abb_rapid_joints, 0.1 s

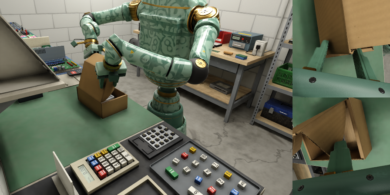R joints 76 51 -82 121 86 -67 94, 457 -107 134, 27 47 -84, -1 -87 -49, 0. L joints 65 32 -55 92 121 -107 -21, 490 93 146, -13 -49 -86, -96 28 -1, 47. Torso joints 322. Base. Camera 889 765 504, -60 -65 -47, -75 66 5
T_ROB_R: MoveAbsJ [76.0,50.7,-81.7,121.1,86.5,-67.1,94.4], vmax, fine, tool0;
T_ROB_R: g_MoveTo 0.0;
T_ROB_L: MoveAbsJ [65.0,31.8,-54.8,92.4,121.5,-107.1,-20.9], vmax, fine, tool0;
T_ROB_L: g_MoveTo 46.6;
Set_torso [322.0];
Set_base [0.0,0.0,0.0];

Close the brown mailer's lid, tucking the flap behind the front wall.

T_ROB_R: MoveAbsJ [72.5,51.0,-82.6,121.8,81.6,-65.0,94.8], vmax, fine, tool0;
T_ROB_L: MoveAbsJ [63.5,31.7,-55.5,92.0,122.9,-108.7,-25.2], vmax, fine, tool0;
T_ROB_L: g_MoveTo 45.2;
Set_base [0.1,0.0,0.0];
